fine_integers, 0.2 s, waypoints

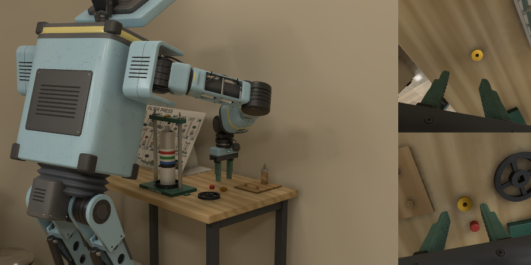R 461 -241 56, 0 0 -100, -97 25 0, 49. L 451 269 125, 0 -1 -100, 51 -86 1, 49. Base. Camera -1302 -1256 570, 83 53 -16, 54 -84 0
46073,-24137,5640,-19198,24840,35,4899,45149,26915,12472,30237,8302,6,4889,0,0,0

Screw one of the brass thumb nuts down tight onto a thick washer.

46027,-24097,3416,-19204,24851,40,4898,45151,26913,12455,30243,8304,-1,4889,3,2,-2
